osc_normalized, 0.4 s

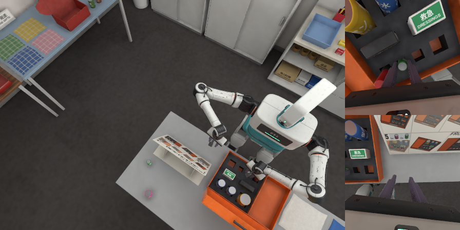R 330 -280 193, 0 0 -100, -16 -99 0, 44. L 330 48 56, 0 0 -100, -32 -95 0, 32. Base. Camera 836 -236 1675, -32 -25 -92, -59 81 -2

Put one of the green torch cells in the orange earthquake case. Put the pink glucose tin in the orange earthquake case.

[0.000, 0.000, 0.000, 0.000, 0.000, 0.000, 0.31, 0.000, 0.000, 0.000, 0.000, 0.000, 0.000, 0.27, 0.000, 0.000, 0.000]
